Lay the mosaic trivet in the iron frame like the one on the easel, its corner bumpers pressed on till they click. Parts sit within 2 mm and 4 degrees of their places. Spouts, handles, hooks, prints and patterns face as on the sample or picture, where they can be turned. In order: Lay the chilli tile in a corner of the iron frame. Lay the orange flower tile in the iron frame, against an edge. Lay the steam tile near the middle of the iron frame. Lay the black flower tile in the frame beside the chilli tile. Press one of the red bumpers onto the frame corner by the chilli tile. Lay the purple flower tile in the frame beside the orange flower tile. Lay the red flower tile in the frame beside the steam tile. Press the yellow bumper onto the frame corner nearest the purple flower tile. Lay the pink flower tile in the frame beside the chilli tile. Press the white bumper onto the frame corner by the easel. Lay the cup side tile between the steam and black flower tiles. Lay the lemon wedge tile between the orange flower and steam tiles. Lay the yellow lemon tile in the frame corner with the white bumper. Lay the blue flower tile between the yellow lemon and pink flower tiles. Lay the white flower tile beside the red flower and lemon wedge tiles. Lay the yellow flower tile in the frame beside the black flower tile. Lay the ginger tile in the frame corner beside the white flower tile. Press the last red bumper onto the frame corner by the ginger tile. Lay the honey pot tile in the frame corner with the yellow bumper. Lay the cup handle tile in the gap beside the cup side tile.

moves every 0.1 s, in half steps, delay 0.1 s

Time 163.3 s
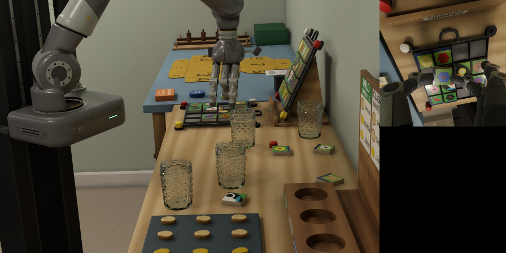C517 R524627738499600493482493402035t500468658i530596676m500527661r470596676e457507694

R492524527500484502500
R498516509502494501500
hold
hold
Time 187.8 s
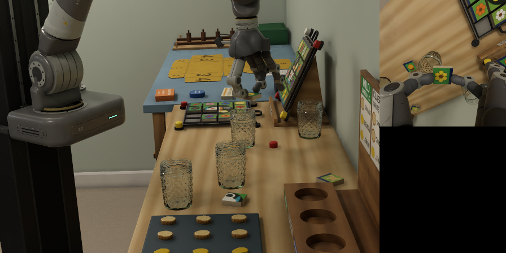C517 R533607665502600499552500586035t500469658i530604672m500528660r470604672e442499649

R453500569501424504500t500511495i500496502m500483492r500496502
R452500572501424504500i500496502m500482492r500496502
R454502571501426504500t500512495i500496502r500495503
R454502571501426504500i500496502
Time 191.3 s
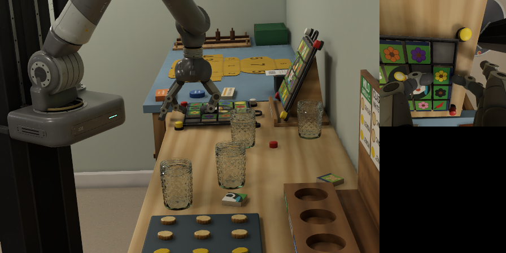C517 R496635721495600501400495506042t500466658i530597676m500532661r470597676e459507653

Ri500520488r500518489
Ri500519487r500514490
Rr500512491
R500498500i500508493r500511492
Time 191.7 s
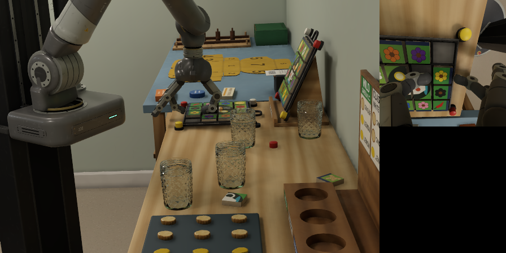C517 R496635721495600501400495506048t500463658i530620661m500535661r470617663e459507653

R500484500i500504496r500508494
R500468500i500503497
R500460498i500505496
R500464500r500501499
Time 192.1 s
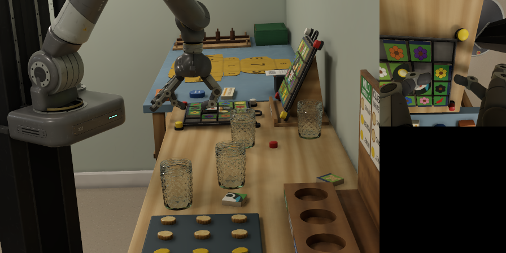C517 R496630721495600501400495506048t500463658i530621660m500535661r470624658e455505652

R500478500
Ri500501499
hold
hold
R500484500t500497506m500509513
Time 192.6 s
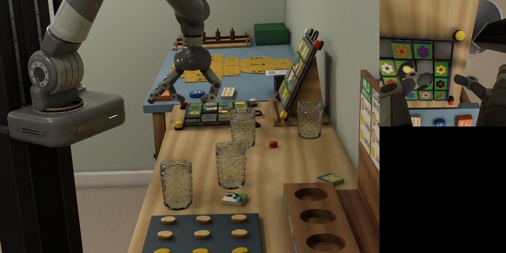C517 R496627721495600501400495506048t500463658i530625657m500535661r470625657e453504652

R503464495t500490516m500512518
R510442481500506498500t500489516
R519424467499512496500m500503505
R529424450498518492500
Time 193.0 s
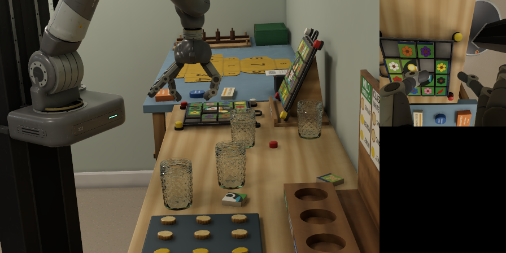C517 R498617718496600501400496509071t500453674i530625657m500547678r470625657e443499651

R535434434498522490500
R542448422500526490500
R547458414500528490500
R548468412500530490500
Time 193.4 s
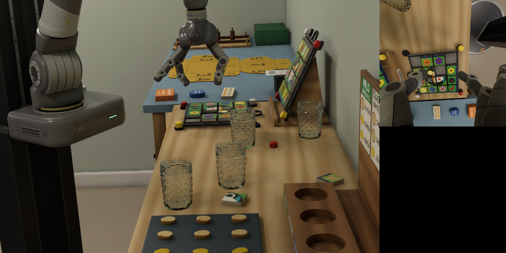C517 R506604703504600500404504527072t500451676i530625657m500547678r470625657e429494650

R548474412501530487500
R548480410503530487500
R550484409503530487500
R550488409503530487500
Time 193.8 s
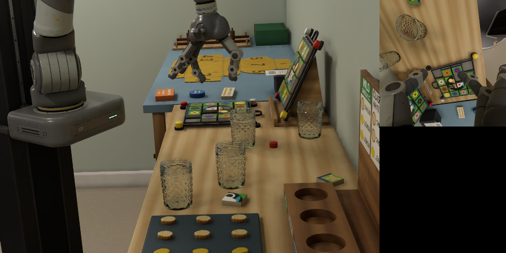C517 R517598684513599500413511548072t500452676i530625657m500547678r470625657e423494648

R550492409503532487500
R549494408503530487500
R549496408505530486500
R552498409507530486500
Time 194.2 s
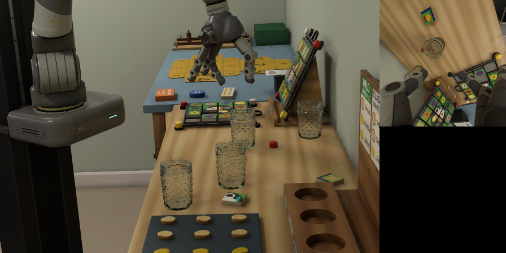C517 R529597663522598499428517567072t500452676i530625657m500547678r470625657e423495643

R550500409507530486500
R550502409507530486500
R550502409507530486500
R550504409509528485500
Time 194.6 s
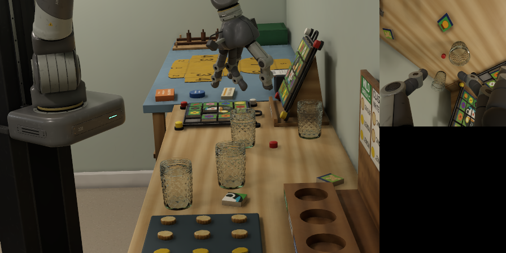C517 R540597643531595499447518583072t500452676i530625657m500547678r470625657e426499635

R550508409511528485500
R550512409511528485500
R550514409511528485500
R550518411511528485500
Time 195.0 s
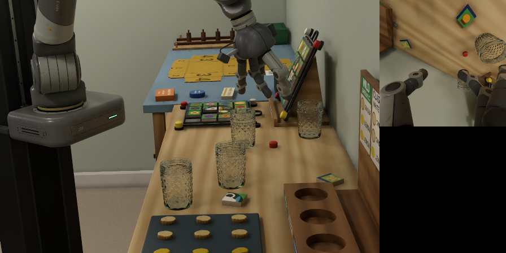C517 R551599623541591499468515594072t500452676i530625657m500547678r470625657e430505625

R550522411511528485500
R549530414513526486500
R547538416513524486500
R544548421511524487500
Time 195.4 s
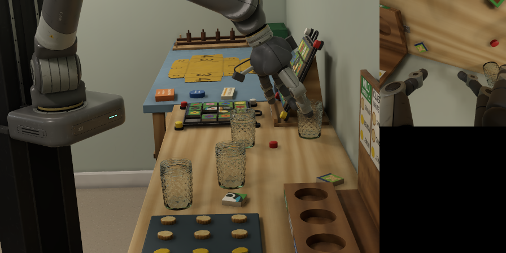C517 R562604603549587499489507599072t500452676i530625657m500547678r470625657e436514615

R540558430511522487500
R532572445510516489500
R523580459506512492500
R513566478503506495500
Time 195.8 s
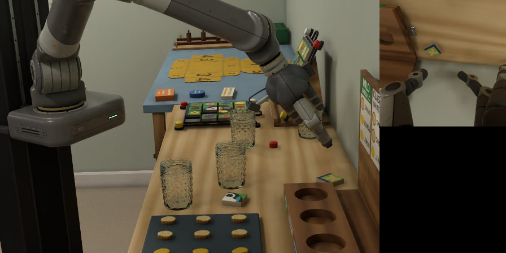C517 R570618589555584498504499600072t500452676i530625657m500547678r470625657e443525606

R505542495
R500518502500500498500
R499506502
hold
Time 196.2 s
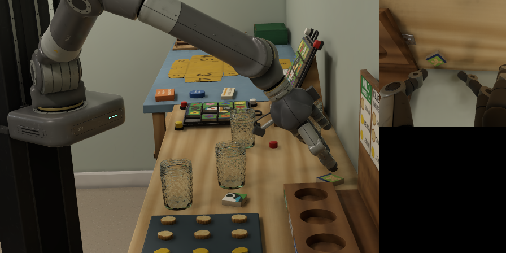C517 R571626587556583498506498600072t500452676i530625657m500547678r470625657e444528605

hold
hold
R506506501
R513512501
R516522500500502500500
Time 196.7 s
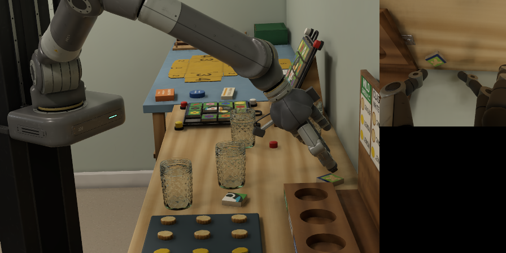C517 R572627587556583498506498600072t500452676i530625657m500547678r470625657e445529604

R516526498
R516528498
R514528499
R512522499
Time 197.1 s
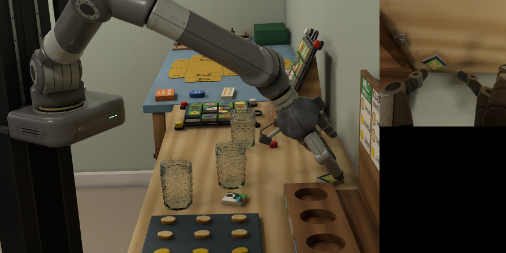C517 R576634586556583497507498600072t500452676i530625657m500547678r470625657e450533604

R511514501
R504508501
hold
R497502503
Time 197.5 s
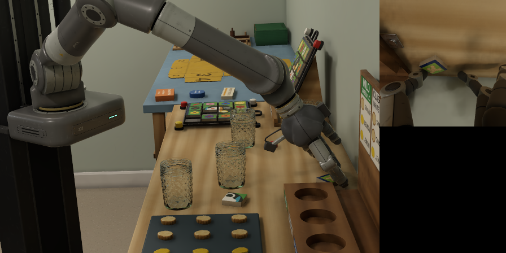C517 R577636587556583497507499600071t500452676i530625657m500547678r470625657e451534604

R494502508502500500500
R488500517
R485502522
R485502522
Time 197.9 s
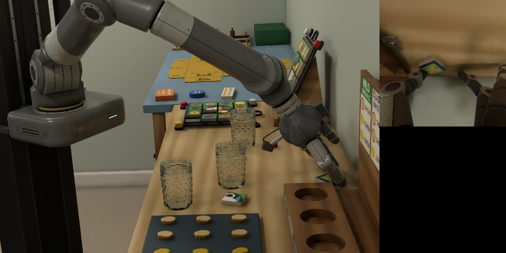C517 R576636589557582498507498600072t500451676i530625657m500547678r470625657e450532605

R487502522
R490502519
R491500515
hold
